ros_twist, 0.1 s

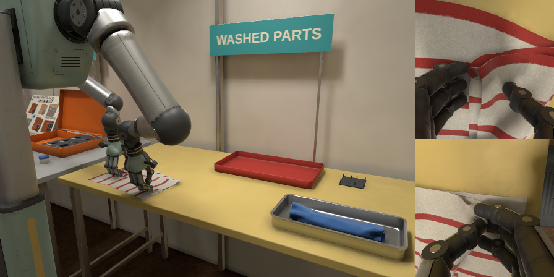R 293 -144 834, 26 0 -97, -97 0 -26, 0, tips 0 -7 145, 23 -3 143, 0 8 149, -23 -4 143. L 387 97 824, 14 1 -99, 99 6 14, 42, tips 0 31 145, 23 -29 146, 0 -29 147, -23 -29 147. Base. Camera -477 -919 1281, 82 52 -24, 53 -85 -2

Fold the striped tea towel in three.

right_twist: {linear: {x: 0.000, y: 0.000, z: 0.000}, angular: {x: 0.00, y: 0.00, z: 0.00}}
right_gripper: {position: 0.000}
right_thumb: {thumb_x: 0.000, thumb_y: 0.000, thumb_z: 0.000}
right_index: {index_x: 0.000, index_y: 0.000, index_z: 0.000}
right_middle: {middle_x: 0.000, middle_y: 0.000, middle_z: 0.000}
right_ring: {ring_x: 0.000, ring_y: 0.000, ring_z: 0.000}
left_twist: {linear: {x: -0.006, y: 0.001, z: 0.001}, angular: {x: 0.00, y: 0.00, z: 0.00}}
left_gripper: {position: 0.037}
left_thumb: {thumb_x: 0.000, thumb_y: -0.031, thumb_z: -0.006}
left_index: {index_x: 0.000, index_y: 0.028, index_z: 0.000}
left_middle: {middle_x: 0.000, middle_y: 0.024, middle_z: 0.000}
left_ring: {ring_x: 0.000, ring_y: 0.024, ring_z: 0.000}
cmd_vel: {linear: {x: 0.000, y: 0.000}, angular: {z: 0.00}}
